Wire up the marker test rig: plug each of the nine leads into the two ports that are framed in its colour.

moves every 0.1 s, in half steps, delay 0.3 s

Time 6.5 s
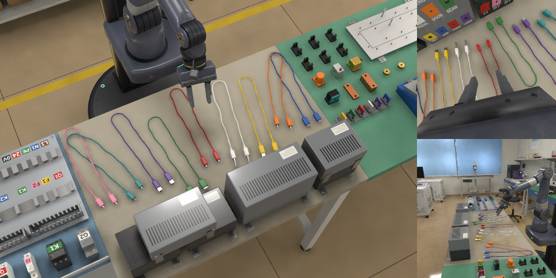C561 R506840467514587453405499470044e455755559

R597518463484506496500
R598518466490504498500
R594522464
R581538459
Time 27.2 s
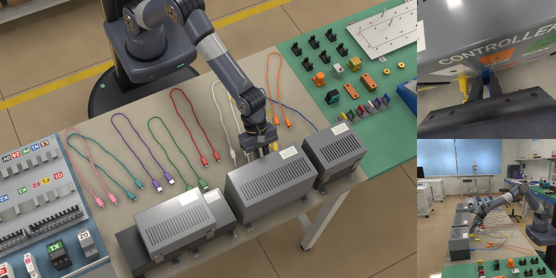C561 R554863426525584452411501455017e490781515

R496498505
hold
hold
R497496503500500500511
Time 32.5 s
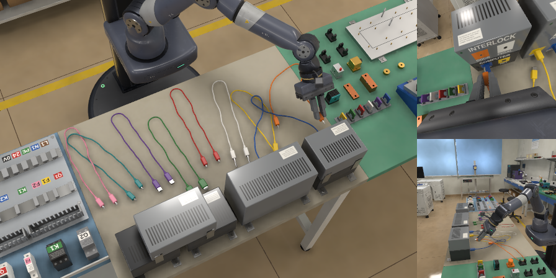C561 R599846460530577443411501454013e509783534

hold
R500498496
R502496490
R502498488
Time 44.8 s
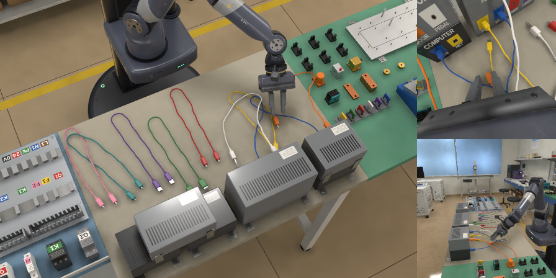C561 R568863474513576436402501481020e497771542

hold
hold
R497500501500500500480
hold
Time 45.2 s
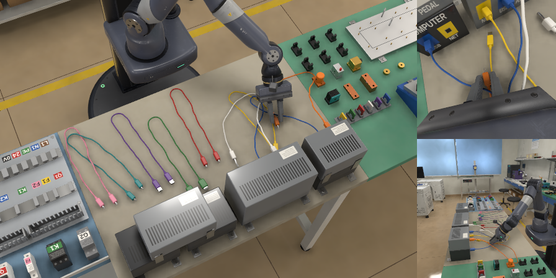C561 R568872472516576438403500476020e499774539

hold
hold
hold
hold
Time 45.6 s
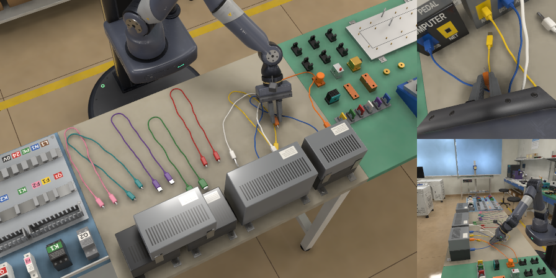C561 R568872472516576437403500476013e499774540

R496474499
R491446497501498498500
R471428485501496498500
R448426472500492500500
R432434460500488500500
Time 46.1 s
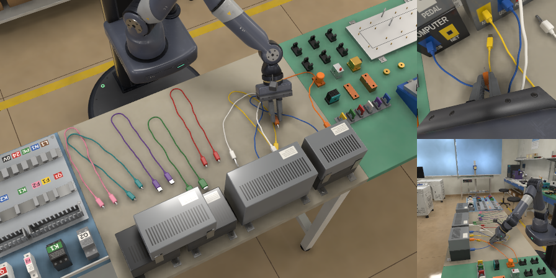C561 R567868471516576438403501476013e499773540

R424442451500488500500
R427450443500488500500
R432454435500486500500
R445456424499486502500
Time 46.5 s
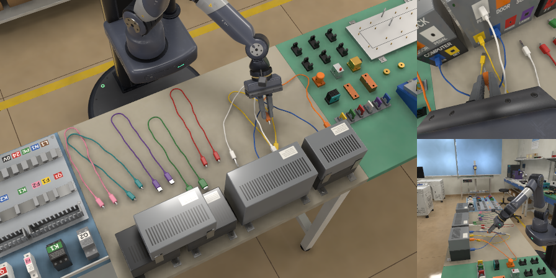C561 R556853464521576439405501469013e486765542

R459458415499486502500
R483482408500488500500
R503508410500492500500
R514518426
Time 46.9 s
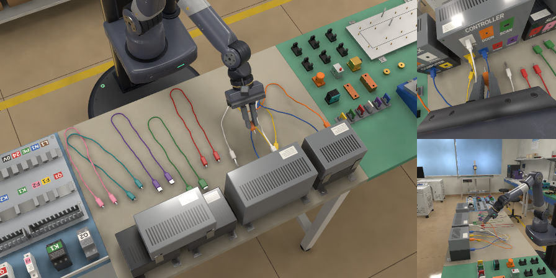C561 R543843449527576441408501460013e475762540

R516512450498498499500
R510504474
hold
hold
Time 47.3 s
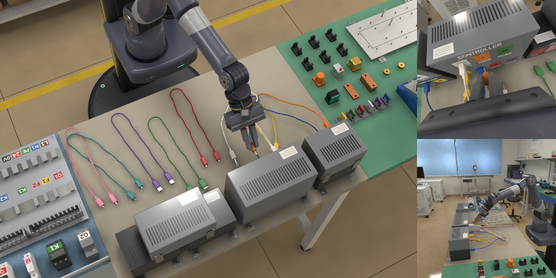C561 R544845431529577443411501455013e478768529

hold
hold
hold
R501496498
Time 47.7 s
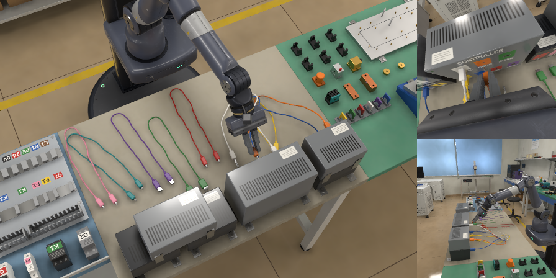C561 R545845429530576443411501455013e480769526

R503494492
R502496490
R501498492
R502498494
R502498494
R505498487
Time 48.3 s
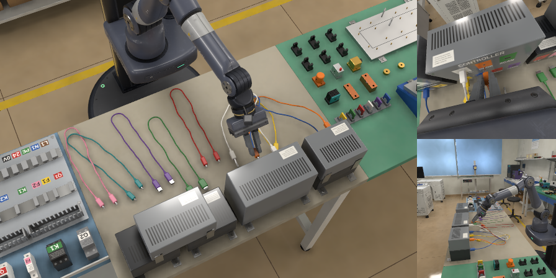C561 R546844427530576443411501455013e480770525

R508498479
R512498474
R512498474
R509498480
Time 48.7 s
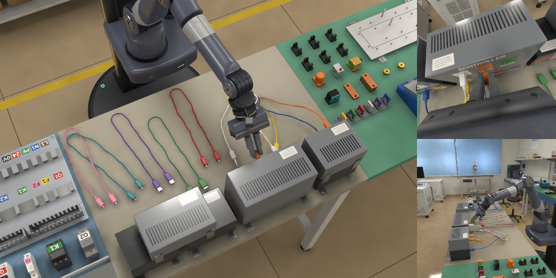C561 R546844425530577443411501455013e481771523

R508498484
R504498495
R499498504
R498498506
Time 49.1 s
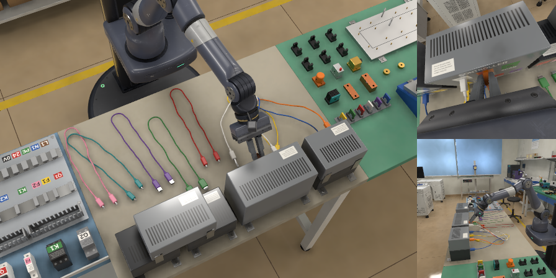C561 R548844423529578444411501455013e483773521

hold
hold
R499498504500498500512
hold
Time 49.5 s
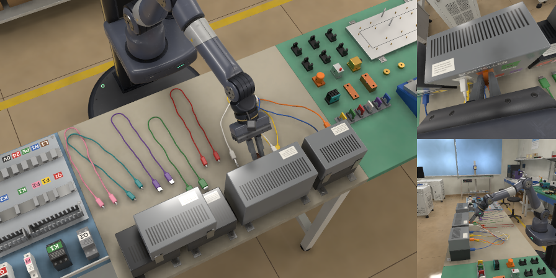C561 R548844423530576443411501455013e482773522

R497496503500500500500
hold
hold
hold
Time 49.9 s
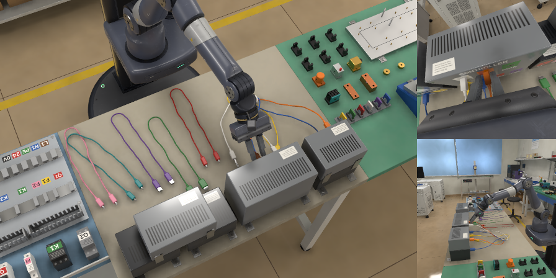C561 R548844423530576443411501454025e482772522

R492486516
R488474534
R503466550500502500500
R528472557500506500500
R548482554500516500500
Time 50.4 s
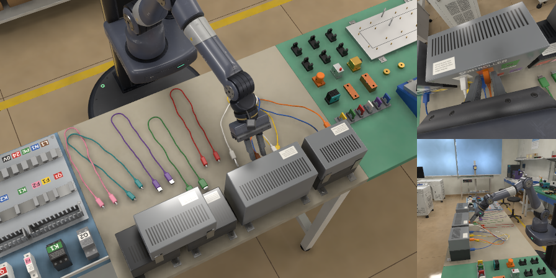C561 R547843425530576443411501455025e482771523

R557492547500526500500
R561502542500530500500
R558508540500530500500
R542534530500530500500
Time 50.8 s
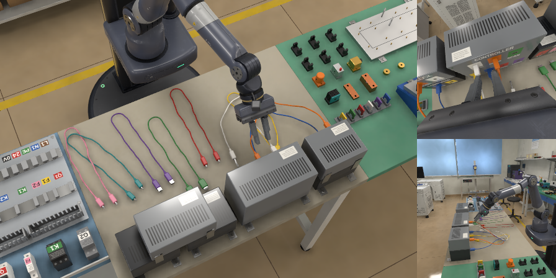C561 R552838436526576441408501460025e482768531

R525558518498532499500
R514574509498532499500
R506576507500528500500
R500566504500520500500
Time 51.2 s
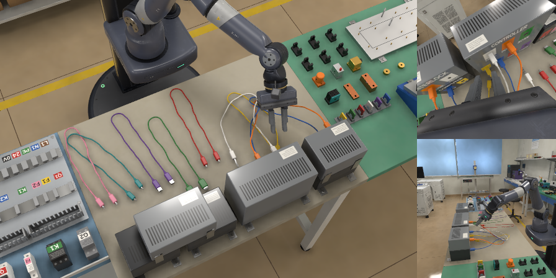C561 R564841445512577437402500482025e493773532

R499552504501512498500
R499528502501506498500
hold
R497498501
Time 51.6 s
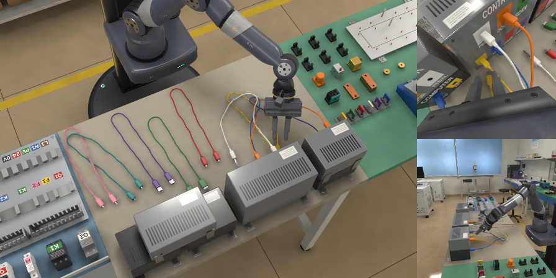C561 R567857446499576435400500502025e503781529

hold
R497500501500500500497
R499510508500502500500
R499524515500504500500
R498536506
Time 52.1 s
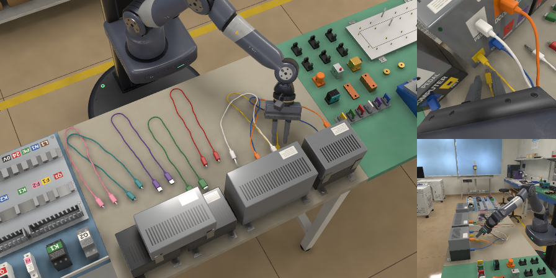C561 R567861447497577436400501505025e504782528

R499540491
R496534482
R496520482
R496508488
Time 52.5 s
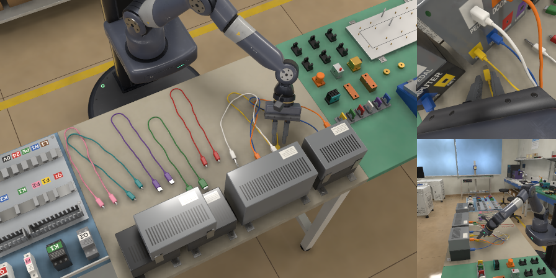C561 R567866448496577436400501507022e506784528

hold
R497498501
R499498502500500500478
hold
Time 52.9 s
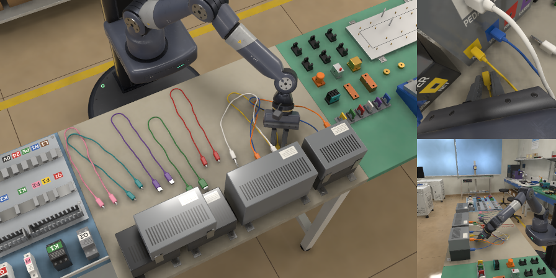C561 R567872444496577436400500507022e508787525

hold
hold
hold
hold
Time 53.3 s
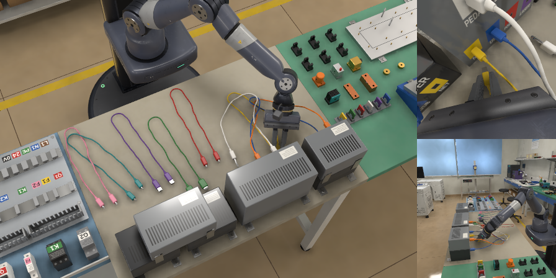C561 R567872444496577436400500507015e508787525

R498486516500498500500
R500474530500492500500
R509464527498482499500
R519462518500472500500
R527464514502468501500
R531468514501468498500
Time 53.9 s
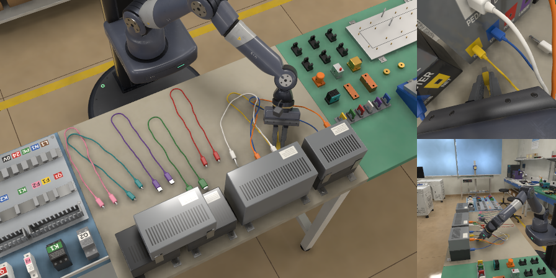C561 R567869448498577436400500504015e506785528

R539478516501466498500
R543486516500466500500
R544500508500468500500
R543510499500470500500
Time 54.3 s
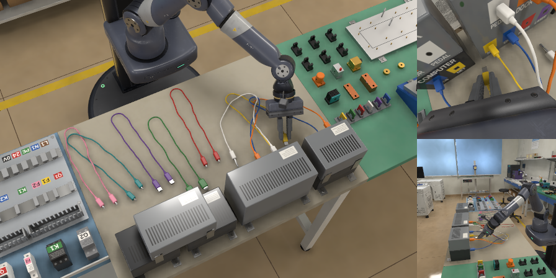C561 R573862451512576437402500482015e502780531

R537514486500480500500
R529510479500490500500
R516504485
hold
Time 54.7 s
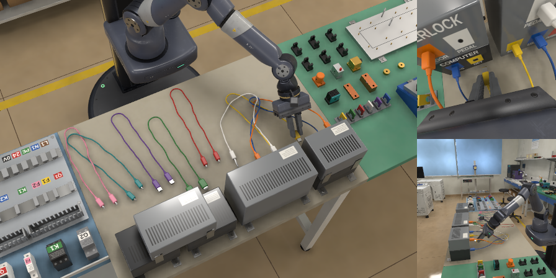C561 R583862453527577441409500458015e503781530

hold
hold
R497498501
R498498499
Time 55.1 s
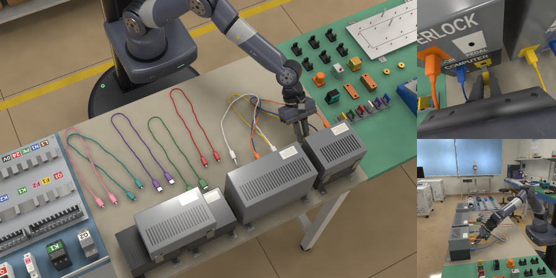C561 R587864450529577443411500454015e506784528

R502498494
R503498491
R502498490
R502498490
R506498485
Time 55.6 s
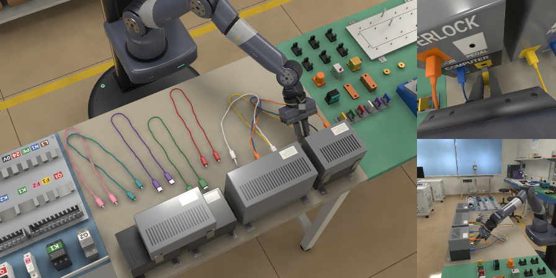C561 R588864449529577443411500454015e506785527

R508498479
R509498476
R512498474
R510498478
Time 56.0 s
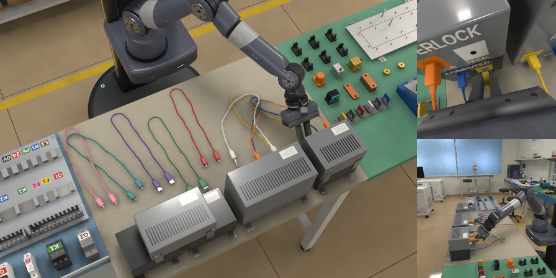C561 R589864446529577443411500455015e507787526

R506498483
R502498494
R497498503
R496498505
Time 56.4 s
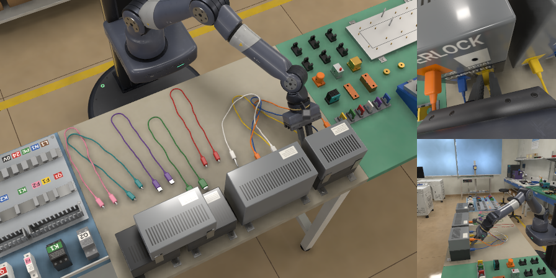C561 R590864445528578444411499455015e509789524

hold
hold
R497498503500500500511
hold
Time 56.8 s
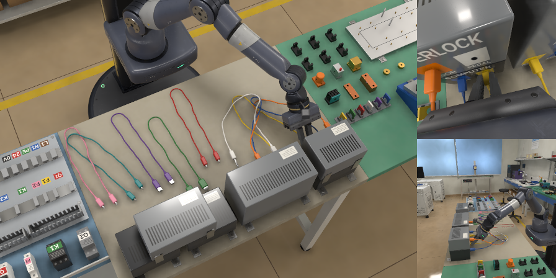C561 R590864445529576443411500454015e508788525

hold
hold
hold
hold
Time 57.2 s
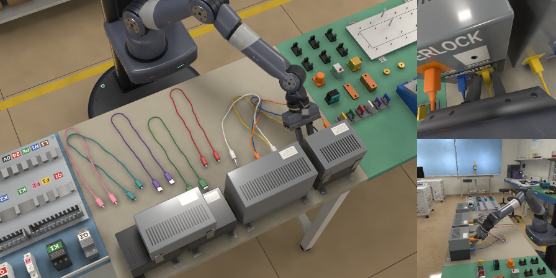C561 R590864445529577443411500454026e508788525

R487482517
R476464532
R455444530
R434436516
R420432503501504498500
R415436492500508500500
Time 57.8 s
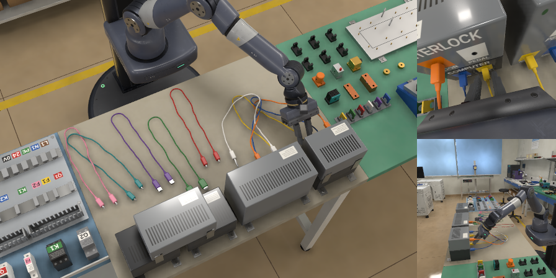C561 R588860449529576443411500454026e505784527

R411444487502510501500
R405456486502512501500
R401484485500514500500
R397510484500512500500
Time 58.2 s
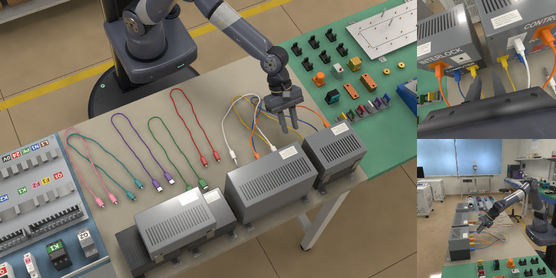C561 R572846449528576442410500457026e492772533

R399526484500512500500
R400536487500512500500
R417556489500512500500
R438570490500512500500
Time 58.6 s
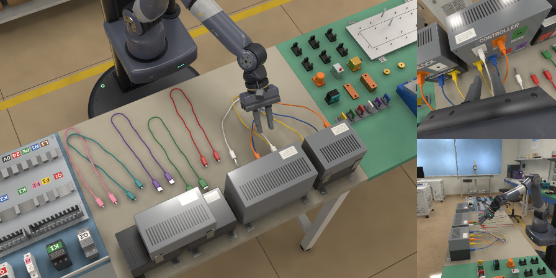C561 R551842446523577440406501465026e481765536

R460570494500508500500
R475556497500504500500
R487532500
hold
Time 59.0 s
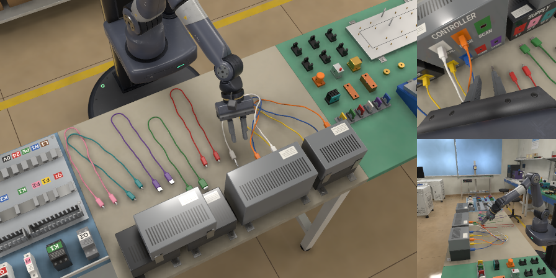C561 R533854443518577438404501474026e476764534

R497498501
hold
R498500499500498500500
R502516490500486500500
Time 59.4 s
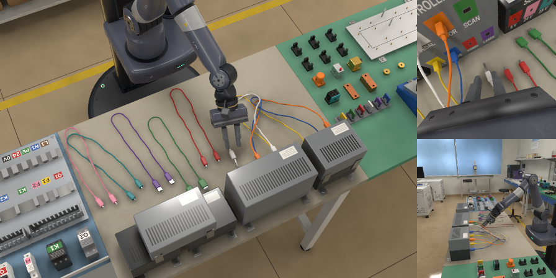C561 R530862442517577438403501475026e478766532

R502534482499476502500
R501542485497480501500
R500540494498490499500
R500524500
hold
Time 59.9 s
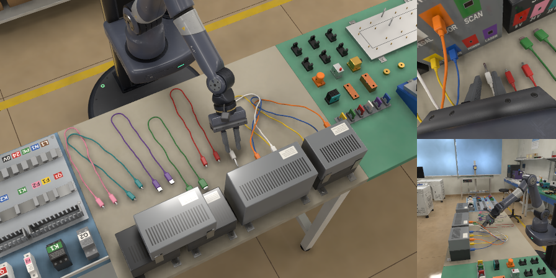C561 R530866440522577440406500466026e478767528

hold
R497498501500500500474
hold
hold
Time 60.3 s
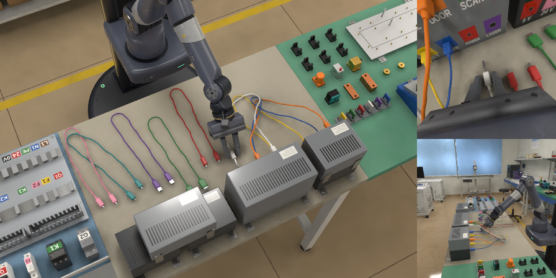C561 R530872439525576440407500462026e479770525

hold
hold
hold
hold
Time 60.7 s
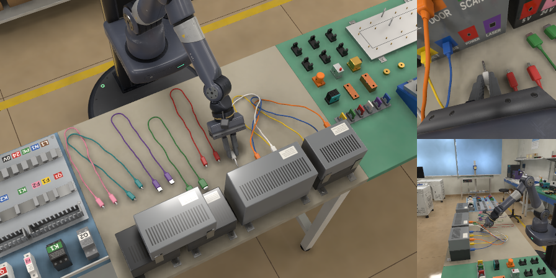C561 R530872439525576440407500462013e479770525

hold
R499474502
R499448502
R504424506
R512408509500498500500
R515398512
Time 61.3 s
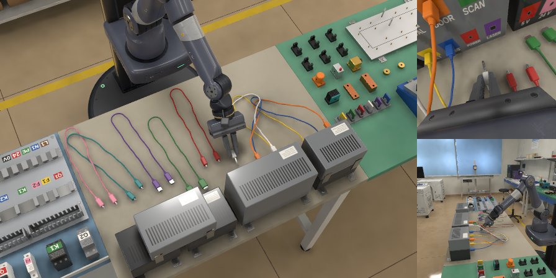C561 R530868439525576440407500462013e479769526

R520402516500496500500
R537424526
R559448537500496500500
R577476545500496500500
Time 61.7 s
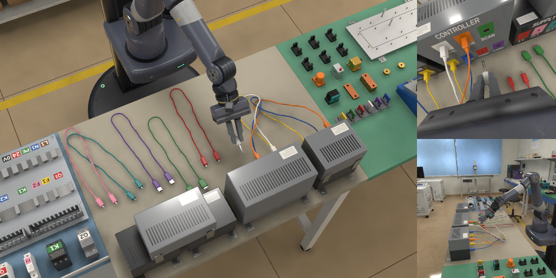C561 R533848441525576440408500461013e474763535

R586494549
R589504548500496500500
R592506545
R593510536501496498500
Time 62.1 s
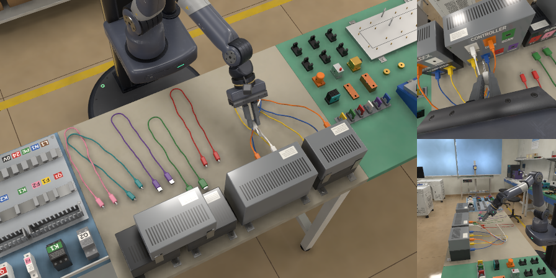C561 R547839450527576441409500458013e475762540

R595516526501496498500
R592518504
R585516482
R563510468
